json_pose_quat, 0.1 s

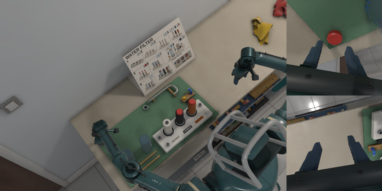R 361 -360 1063, 0 0 -100, 0 100 0, 54. L 662 389 879, 17 17 -97, -71 71 0, 46. Base. Camera -39 374 2393, 44 -20 -88, -62 -78 -13
{"right": {"position": [0.361, -0.360, 1.063], "rotation": [0.002, -0.001, 1.000, -0.001], "gripper": 0.054}, "left": {"position": [0.662, 0.389, 0.879], "rotation": [0.114, -0.380, 0.917, 0.047], "gripper": 0.046}, "base": [0.000, 0.000, 0.000]}

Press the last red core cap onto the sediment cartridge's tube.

{"left": {"position": [0.663, 0.388, 0.879]}}
